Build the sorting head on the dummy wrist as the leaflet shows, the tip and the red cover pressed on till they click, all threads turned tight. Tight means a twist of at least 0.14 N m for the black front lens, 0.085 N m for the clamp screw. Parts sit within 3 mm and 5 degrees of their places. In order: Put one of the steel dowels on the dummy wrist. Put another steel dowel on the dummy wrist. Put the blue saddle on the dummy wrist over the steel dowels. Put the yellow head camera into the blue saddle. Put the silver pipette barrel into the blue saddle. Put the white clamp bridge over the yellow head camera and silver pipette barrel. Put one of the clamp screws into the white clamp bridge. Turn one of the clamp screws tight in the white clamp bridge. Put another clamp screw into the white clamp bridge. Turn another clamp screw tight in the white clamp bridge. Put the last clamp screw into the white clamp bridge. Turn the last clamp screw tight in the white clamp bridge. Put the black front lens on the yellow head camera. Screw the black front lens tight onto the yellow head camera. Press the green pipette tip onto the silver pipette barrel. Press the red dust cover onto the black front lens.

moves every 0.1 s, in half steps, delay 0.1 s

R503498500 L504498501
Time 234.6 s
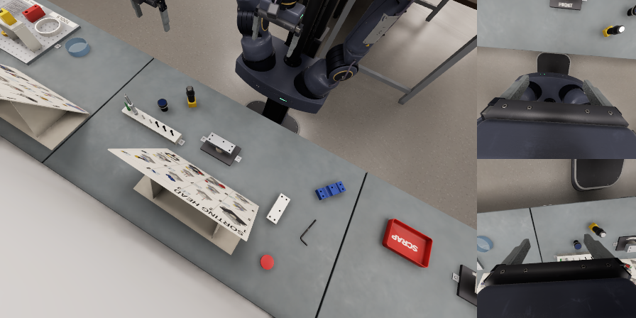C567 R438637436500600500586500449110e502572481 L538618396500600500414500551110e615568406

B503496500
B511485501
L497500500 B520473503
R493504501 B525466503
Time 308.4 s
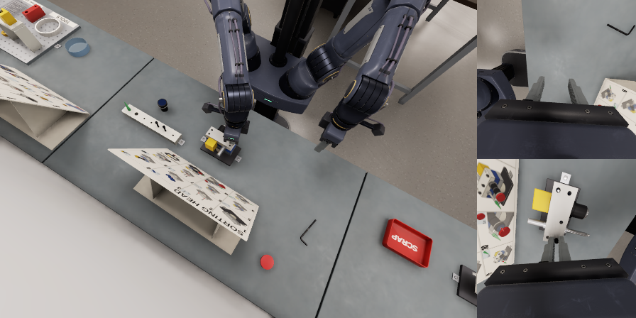C567 R512673341501600500539500592008e501588414 L582651331500600500450500413048e614570399

R500500500500622500500
R500500500500622500500
R500500500500620500500
R500500500500622500500
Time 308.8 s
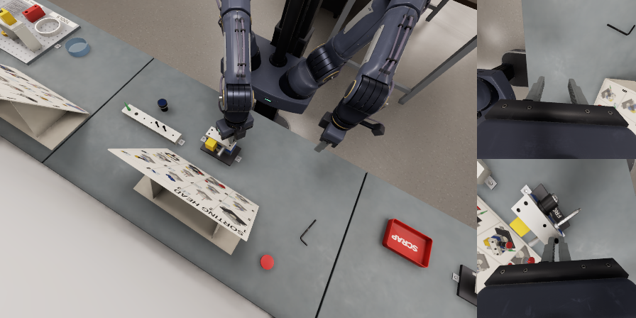C567 R512673341500600500593499538008e507587415 L582651331500600500450500413048e614570399

R499500499500622500500
R499500499499622501500
R499500499499622501500e544504498
R499500499499622501500
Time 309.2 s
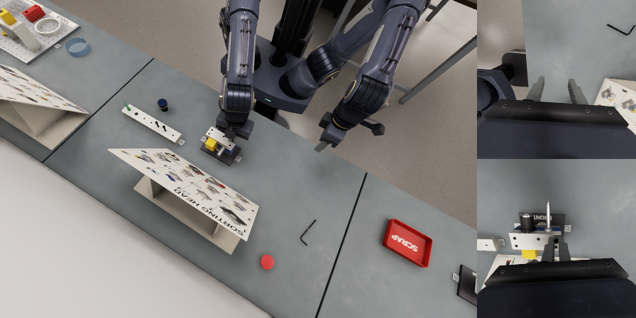C567 R512673341500600501581500442008e517587415 L582651331500600500450500413048e614570399

R497500500500622500500
R497500500497624500500
R497500500499620501500
R497500500499620501500
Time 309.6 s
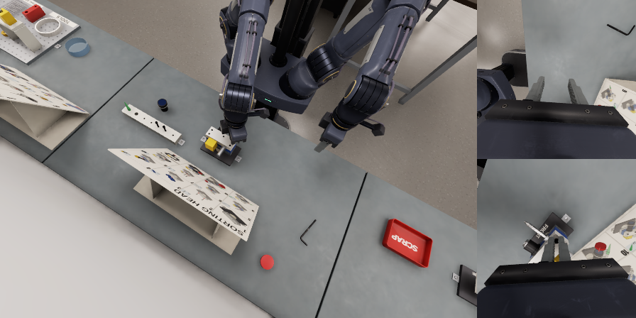C567 R512673341500600500505500400008e524589414 L582651331500600500450500413048e614570399

R497500500500622500500e542516494
R497500500500620500500
R499500501499622501500
R499500501499620501500
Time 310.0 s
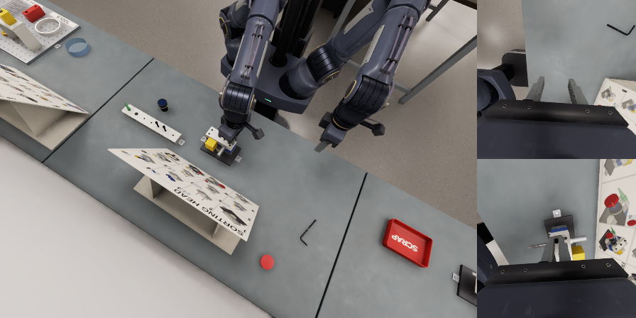C567 R512673341501600500433501426008e531591413 L582651331500600500450500413048e614570399

R499500501500614500510
R499500501500574500508
R499500501499526501500
hold
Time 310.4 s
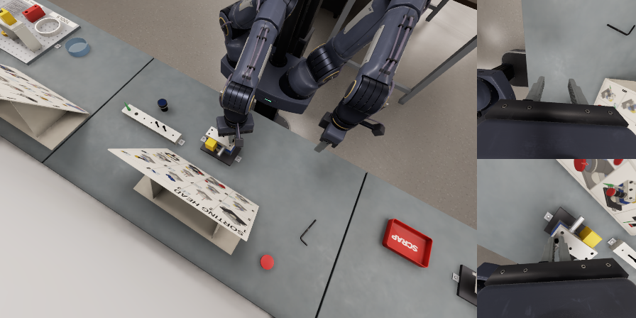C567 R512673341500600500401500483008e537594413 L582651331500600500450500413048e614570399

hold
hold
R500498503500500500500
hold
hold
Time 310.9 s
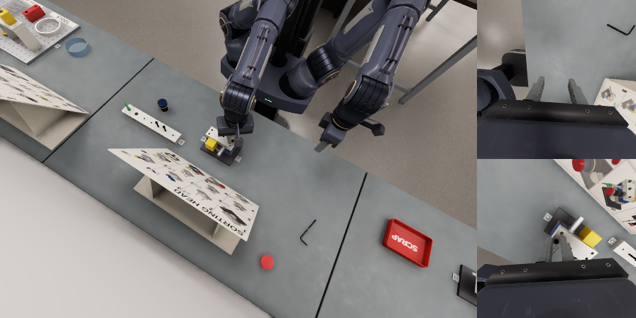C567 R512673341500600500401500483016e537594413 L582651331500600500450500413048e614570399

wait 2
R499498504500450500500
R499496504500400500500e475488503
R497496503500380500500
R499498501500380500500
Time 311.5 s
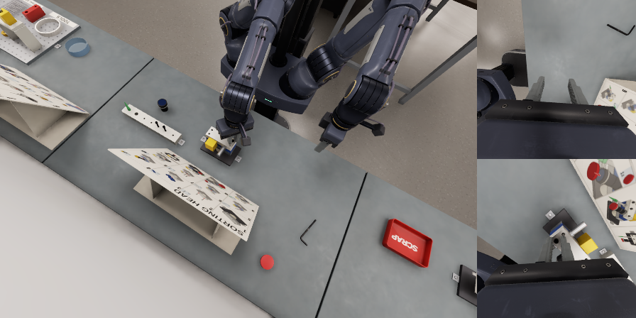C567 R512673341500600500420500440016e533592413 L582651331500600500450500413048e614570399

R500498503500380500500
R500498503500376500500
R499498504500378500500
R499498504500380500500
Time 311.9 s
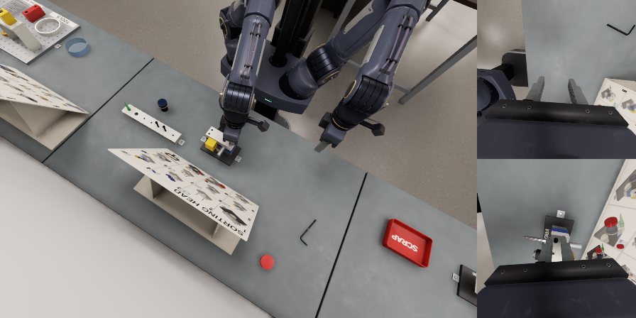C567 R512673341500600500497500400016e524589414 L582651331500600500450500413048e614570399

R500500503500378500500e467492502
R500500503499378499500
R500498503500380500500
R497498503499378501500
